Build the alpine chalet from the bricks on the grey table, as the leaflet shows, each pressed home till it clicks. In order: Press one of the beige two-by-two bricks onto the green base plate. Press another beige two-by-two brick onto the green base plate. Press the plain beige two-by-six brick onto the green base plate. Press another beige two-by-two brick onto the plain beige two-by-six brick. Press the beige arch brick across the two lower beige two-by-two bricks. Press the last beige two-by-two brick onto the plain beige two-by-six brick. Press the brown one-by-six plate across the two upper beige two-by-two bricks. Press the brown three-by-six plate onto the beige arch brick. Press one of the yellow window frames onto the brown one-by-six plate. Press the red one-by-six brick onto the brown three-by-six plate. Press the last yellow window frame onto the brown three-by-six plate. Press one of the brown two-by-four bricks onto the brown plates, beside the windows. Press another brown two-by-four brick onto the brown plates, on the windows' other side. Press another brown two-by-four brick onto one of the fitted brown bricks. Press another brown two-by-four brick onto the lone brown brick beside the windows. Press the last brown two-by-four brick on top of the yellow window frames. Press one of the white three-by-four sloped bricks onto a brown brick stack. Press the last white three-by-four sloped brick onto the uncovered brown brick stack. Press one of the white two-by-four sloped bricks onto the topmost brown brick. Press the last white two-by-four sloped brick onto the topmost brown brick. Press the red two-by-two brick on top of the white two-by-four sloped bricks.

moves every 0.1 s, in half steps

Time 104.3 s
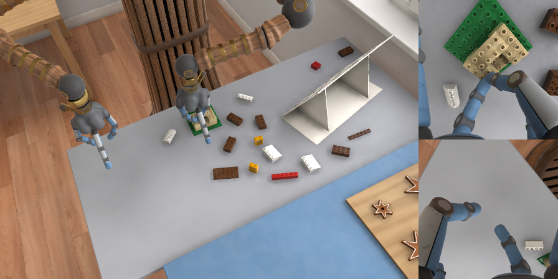C554 R367766453500600500592500538041t500470679i646500657m500530679r354500657e286659508 L455780484500600500593500538000t500507677i634500667m500494678r371500670e552686515

L502530504i497500502r508500505
L500530504i497500502r509500505
L500526502t500473481i494500504m500540467r507500504
L500518502i495500503r505500502
L500508504t500472481r504500501
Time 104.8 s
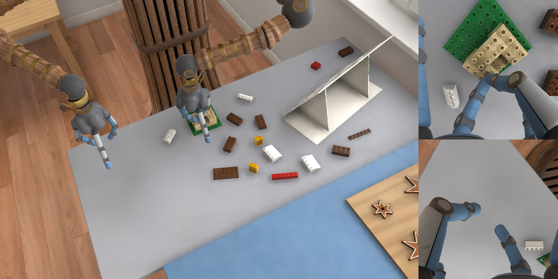C554 R367766453500600500592500538041t500470679i646500657m500530679r354500657e286659507 L456780484500600500593500538000t500506677i627500672m500494678r381500676e552686515

L500498504i498500501r503500501
L500486504t500472480i497500501m500541466
L500478502t500472479i497500502
L500476502i496500502
L500486504i496500502
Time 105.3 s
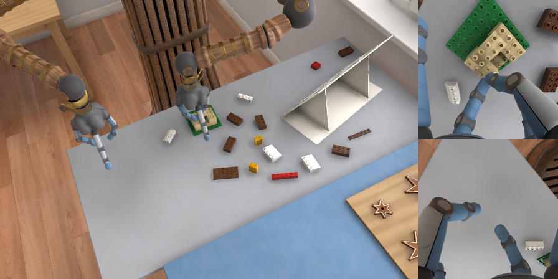C554 R367766453500600500592500538041t500470679i646500657m500530679r354500657e286659508 L455777484500600500593500538000t500506678i623500674m500493679r384500677e553685515

Li498500501
Li498500500
Li498500500
L504500498500498500500t500476481i500500499m500537468r499500499
L508500488500494500500t500498493i511500494m500512487r488500494
L517498472500488500500t500528502i517500490m500476500r483500491e502494498
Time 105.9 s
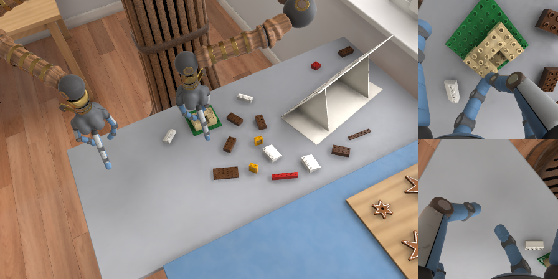C554 R367766453500600500592500538041t500470679i646500657m500530679r354500657e286659508 L456776482500600500592500540000t500507677i621500674m500494677r382500675e553685515

L531500451500480500500t500538501i521500486m500460502r477500486e506490498
L544500429500472500500t500535504i518500487m500463504r484500489
L552502413500466500500t500521500m500473502r486500489
L559502408498462500500t500508500
L563502406498458500500m500494500e498498498
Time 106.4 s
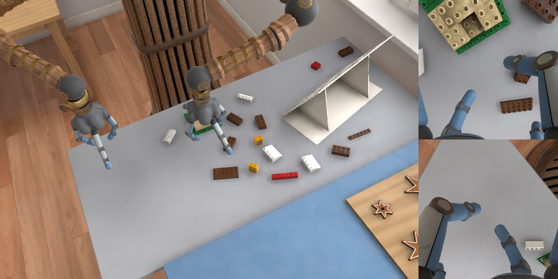C554 R367766453500600500592500538041t500470679i646500657m500530679r354500657e286659508 L468777462500600501577500563076t500549679i645500658m500453679r356500659e555684516

L565500406498456500500e494496494
L569500408498456500500e492496492
L572502414498456500500e490498492
L576500416498454500500t500499500m500501500e490498492
L582500420498452500500e490498494
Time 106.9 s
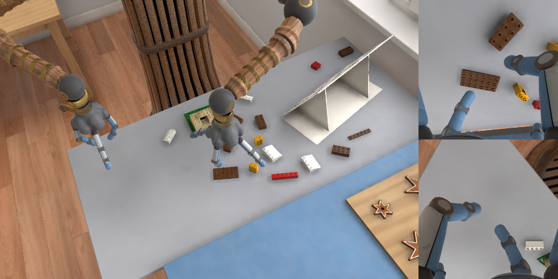C554 R367766453500600500592500538041t500470679i646500657m500530679r354500657e286659508 L487778437500600501544499590078t500549679i646500658m500451679r354500657e553683514

L590500429496450498500e492498494
L596502439496448498500e496496496
L603502451498446498500e500498500
L609500463498446500500e510498506
L613500479498446500500e520500513
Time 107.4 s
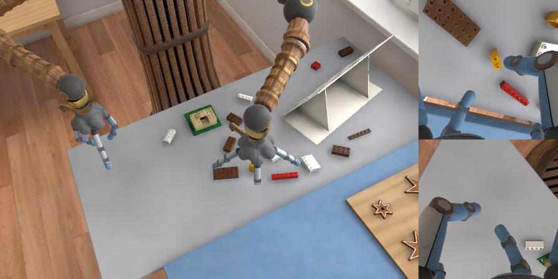C554 R367766453500600500592500538041t500470679i646500657m500530679r354500657e286659508 L513778421499600501496499600077t500548679i646500658m500452679r354500657e553682514

L616500493498446498500e525502519
L616502507498448498500e533502527
L615502519498450498500e537504533
L613502529498452498500e541506537
L611502537500454500500e543506541
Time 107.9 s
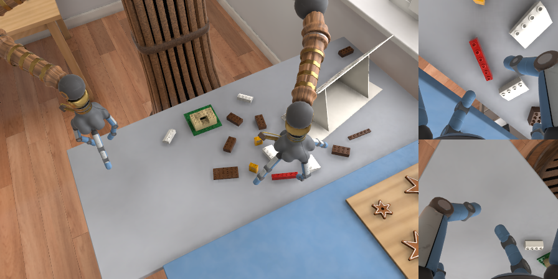C554 R367766453500600500592500538041t500470679i646500657m500530679r354500657e286659508 L545779423500600500449500586077t500548679i646500658m500452679r354500657e564683523

L609502543500454500500e541508541
L607502547500456498500e539508547
L605502551500458498500e539506547
L603500553500460500500e537506547
L599500553500462500500e533504545
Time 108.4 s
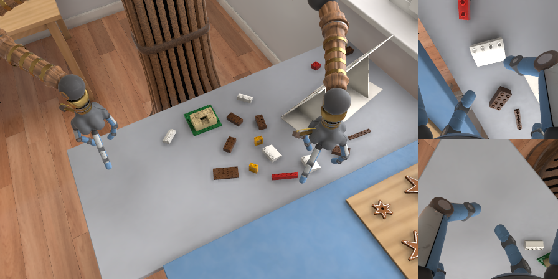C554 R367766453500600500592500538041t500470679i646500657m500530679r354500657e285659508 L574780435500600500418500558077t500548679i646500658m500452679r354500657e577685537

L587502548500468500500e525504539
L571504540500474500500e517504528
L553504532500480498500e511502518
L533504521500486498500
L518502513500492500500
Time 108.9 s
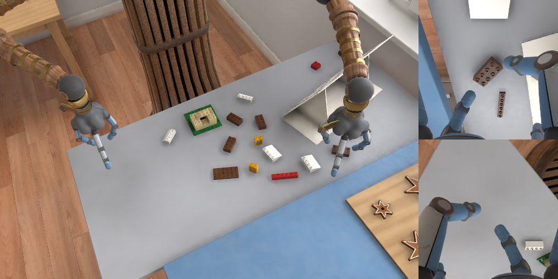C554 R367766453500600500592500538041t500470679i646500657m500530679r354500657e285659508 L591781444500600500407500537077t500548679i646500658m500452679r354500657e582686546

L508500506
hold
hold
L502508502500498500500
L504518502500494500500
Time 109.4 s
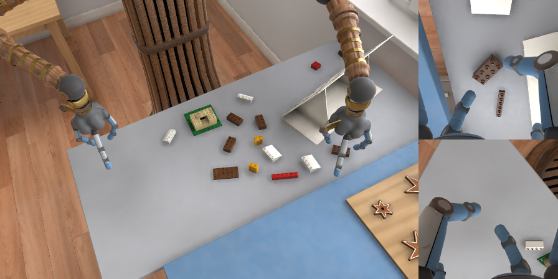C554 R367766453500600500592500538041t500470679i646500657m500530679r354500657e286659508 L592782445500600500406500535077t500548679i646500658m500452679r354500657e582686546

L504530502500492500500
L504536502500492500500
L502532502
L502520502
hold
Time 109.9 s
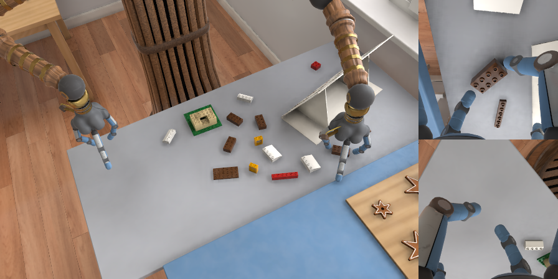C554 R367766453500600500592500538041t500470679i646500657m500530679r354500657e286659508 L593789445499600499405499530077t500548679i649500655m500452679r354500657e579690545

L500506504502500498500
Li496500504
Li495500504
Lt500497500i496500504m500502500
Lt500495500i497500503m500504500
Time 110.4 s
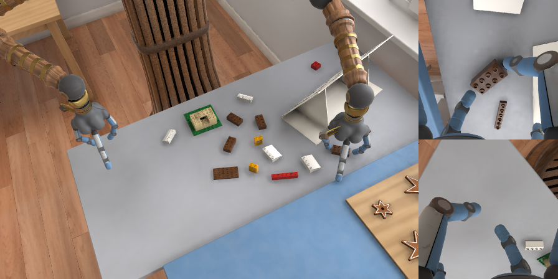C554 R367766453500600500592500538041t500470679i646500657m500530679r354500657e286659508 L593790445499600498405500530074t500546679i649500655m500453679r354500657e579691546

Lt500495500m500504500
L500502502t500495500m500504500
Lt500495500m500504500
Lt500495500m500504500
Lt500495500m500504500
Lt500499500m500501500
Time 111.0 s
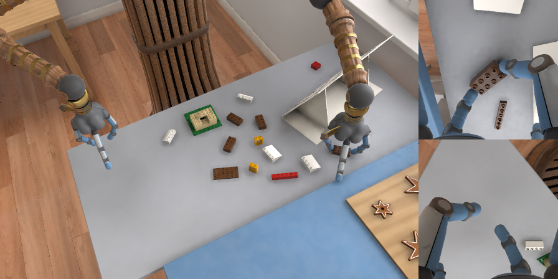C554 R367766453500600500592500538041t500470679i646500657m500530679r354500657e286659508 L593790445499600498405500530061t500538679i649500655m500458679r354500657e579691546

Lt500497498i495500504m500504498r503500503
Li493500507r507500506
L502502502t500496499i492500507m500506499
L512500502506504498500t500496499r506500505
L522498503506508498500r506500504
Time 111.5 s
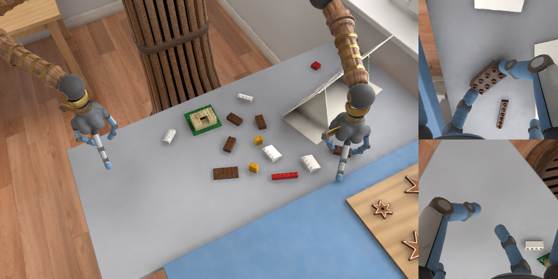C554 R367766453500600500592500538041t500470679i646500657m500530679r354500657e286659508 L594790444499600498405500533060t500538679i648501656m500459679r361500664e579690545

L526500505504508498500r505500504
L524504505504506498500
L516506506i493499506m500505498r504500502
Lr502500501
L504504506
Lr501500500
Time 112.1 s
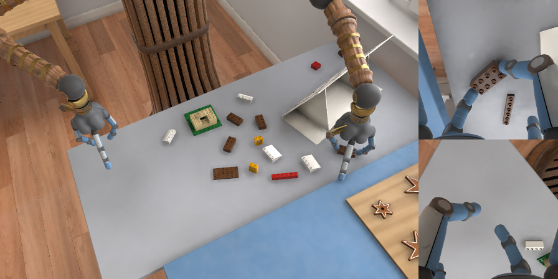C554 R367766453500600500592500538041t500470679i646500657m500530679r354500657e286659508 L598790444499600498407500537060t500538679i648502656m500459679r367500668e579689544

Lt500497499i495499505m500504498r501500501
Lt500499500i498500502m500501500
Lt500501500i499500500m500499500r499500500
Lt500501500i502500498m500499500
Lt500502500i500499500m500498500
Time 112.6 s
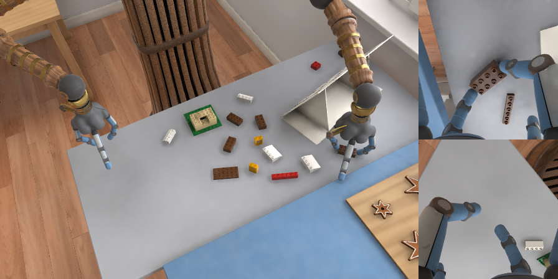C554 R367766453500600500592500538041t500470679i646500657m500530679r354500657e286659508 L598790444499600498407500537062t500540679i649503654m500457679r367500668e579689544

Lt500503500m500497500
Lt500507500i500499500m500494500r498500498
Lt500507500i496498503r493500494
Li495497505m500497500r490500492
Li493496506r490500493
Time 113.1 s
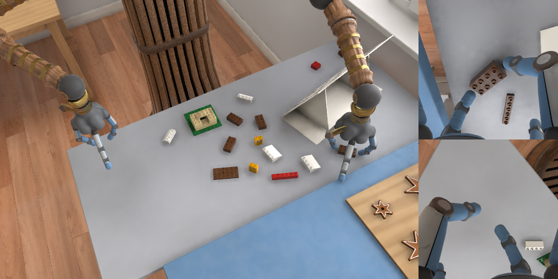C554 R367766453500600500592500538041t500470679i646500657m500530679r354500657e286659508 L598790444500600498407500536076t500548679i651502653m500452679r360500662e579689544

L500500504i495496505r493500495
L502490504i493497507
L502478504i494497506r499500499e502482488
L502460504i493499506e510476492
L500450502i498501502e512478498
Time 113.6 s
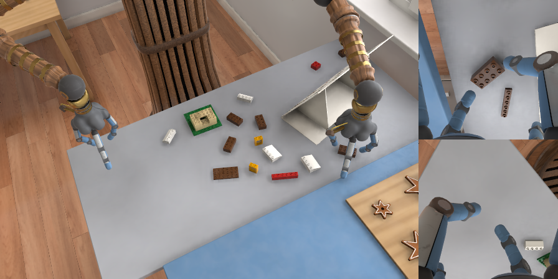C554 R367766453500600500592500538041t500470679i646500657m500530679r354500657e286659508 L599784445500600500407500536076t500548679i642498661m500452679r357500660e581687544

L500456502i502502498r497500497e510484498
L500472502
Li505501496
L502496502
hold
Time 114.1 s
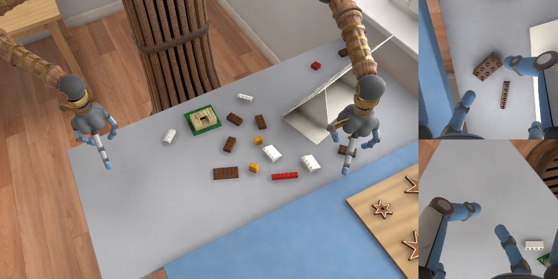C554 R367766453500600500592500538041t500470679i646500657m500530679r354500657e285659508 L599779444500600500407500536076t500548679i645500658m500452679r357500660e583684545

Li501500499
L500498504t500501500
Lt500509502m500491502
Lt500525504m500471505
Lt500543503m500454502
Lt500550498m500452498
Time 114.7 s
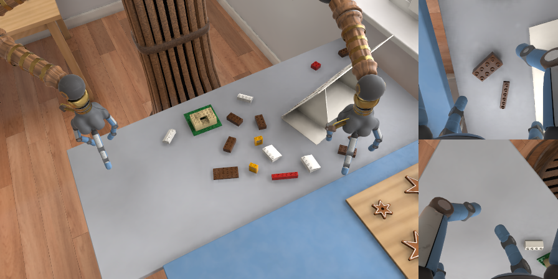C554 R367766453500600500592500538041t500470679i646500657m500530679r354500657e285659508 L599779445500600500407500536147t500583684i646500658m500417684r357500660e583684545

Lt500533496m500465495
Lt500518496
Lt500508498
hold
hold
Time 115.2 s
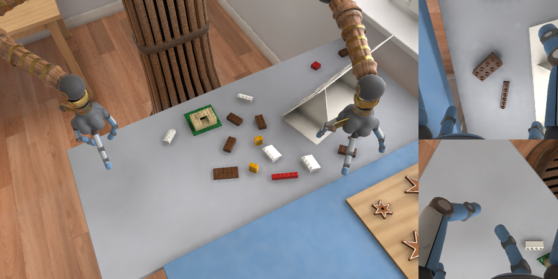C554 R367766453500600500592500538041t500470679i646500657m500530679r354500657e286659508 L598779445500600500407500536195t500612679i646500658m500391679r357500660e583684545

L510498500500506500500t500491500m500502500r497500497
L524500501500512500500t500486500m500508500
L546500499500524500500m500511500
L564502504500538500500t500492499m500510499r497500497
L572502516500552500500t500494500m500510500
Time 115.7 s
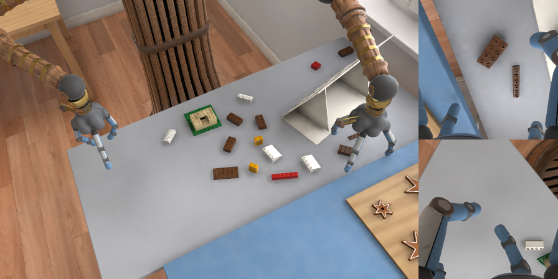C554 R367766453500600500592500538041t500470679i646500657m500530679r354500657e286659508 L610780445500600501418499557173t500596679i646500658m500403679r357500661e582682542

L565502534498560500500t500495500m500511500
L540500557498560500500t500495500m500511500e531496545
L516500574500556498500t500494500m500511500e540502571
L498502572500544498500t500493500m500511500e534508571
L490504558500532500500t500492500m500511500
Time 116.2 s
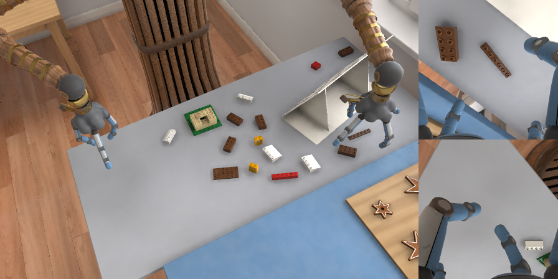C554 R367765453500600500592500538041t500470679i646500657m500530679r354500657e285659508 L616780460501600500456501590146t500586679i646500658m500420679r358500661e590682556

L489504540500520502500t500492500m500511500
L491504524502512502500t500492500m500511500
L496504512t500492500m500512500
Lt500492500m500512500
L500498502500500500500t500492500m500512500
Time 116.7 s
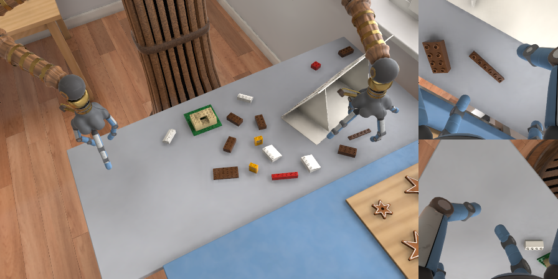C554 R367766453500600500592500538041t500470679i646500657m500530679r354500657e286659508 L615782464500600500463500593116t500573679i646500658m500437679r358500661e592683563

Lt500491500m500512500
Lt500489500m500513500
Lt500488500m500513498
Lt500488500m500513493
Lt500488500m500512489
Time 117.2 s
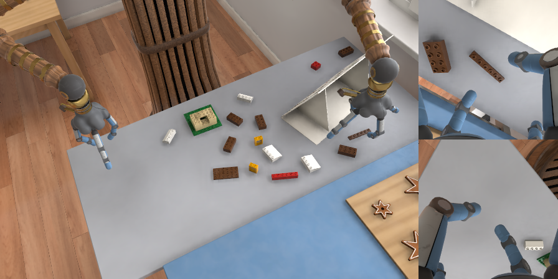C554 R367766453500600500592500538041t500470679i646500657m500530679r354500657e286659508 L615781464500600500463500593078t500556679i646500658m500458675r358500661e592683563

Lt500488499m500511486
Lt500488494m500511491
Lt500488489m500511495
Lt500490488m500511498
Lt500488490m500506499
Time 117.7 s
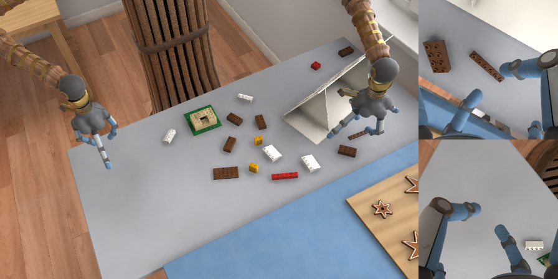C554 R367766453500600500592500538041t500470679i646500657m500530679r354500657e286659508 L615781464500600500463500593042t500536667i646500658m500474663r358500661e592683563

Lt500490495m500504500
Lt500492497m500502500
Lt500495499
Lt500496500
Lt500496500
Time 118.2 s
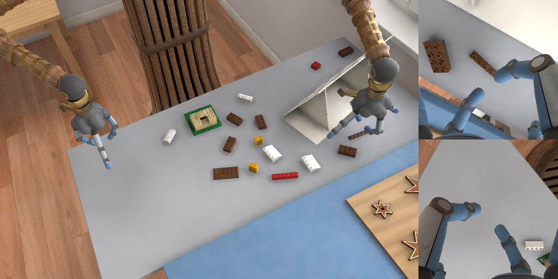C554 R367766453500600500592500538041t500470679i646500657m500530679r354500657e286659508 L615781464500600500463500593028t500525663i646500658m500477663r358500661e592683563

Lt500503499m500502499r497500497
Lt500502500m500499500r495500496
Lt500498500m500500501
Lm500499500r496500496
Lr499500499
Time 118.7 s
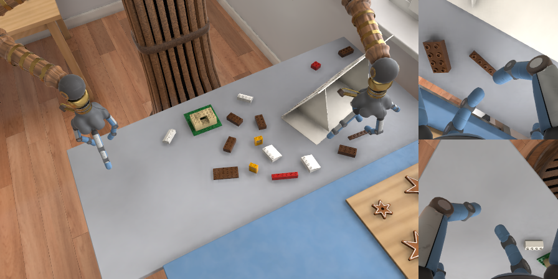C554 R367766453500600500592500538041t500470679i646500657m500530679r354500657e286659508 L615781464500600500463500593026t500523663i646500658m500477663r354500657e592683563

L500508502
L500520502
L500532502
L500538502
L500540500
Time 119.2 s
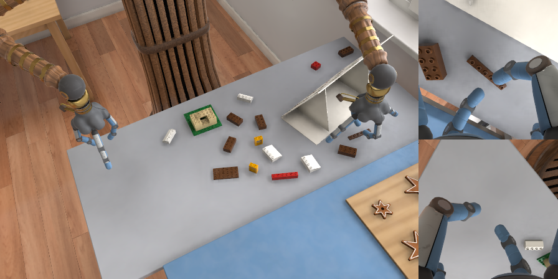C554 R367766453500600500592500538041t500470679i646500657m500530679r354500657e286659508 L615789464500600500463500593026t500523663i646500658m500477662r354500657e590686561

L502540502
L500536502e486510484
L500526502
L500514502
hold
